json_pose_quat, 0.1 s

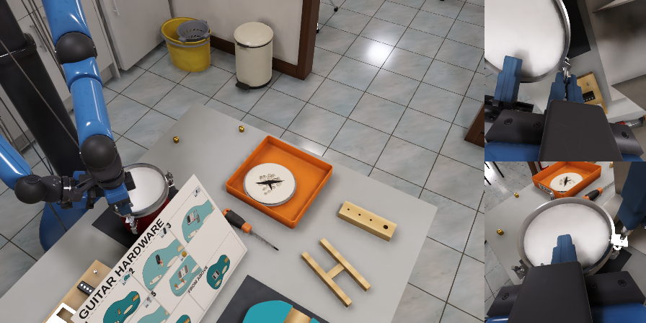R 582 79 154, 26 86 -43, 96 -29 0, 0. L 670 62 191, 0 0 -100, 98 -20 0, 8. Base. Camera 1343 8 1100, -53 33 -78, 57 82 -3
{"right": {"position": [0.582, 0.079, 0.154], "rotation": [0.316, -0.680, -0.504, -0.429], "gripper": 0.000}, "left": {"position": [0.670, 0.062, 0.191], "rotation": [0.002, 0.773, 0.634, 0.000], "gripper": 0.008}, "base": [0.000, 0.000, 0.000]}

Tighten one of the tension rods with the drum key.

{"right": {"position": [0.581, 0.079, 0.147], "rotation": [0.314, -0.684, -0.506, -0.421]}, "left": {"position": [0.672, 0.062, 0.189], "rotation": [0.002, 0.825, 0.565, 0.000], "gripper": 0.000}}
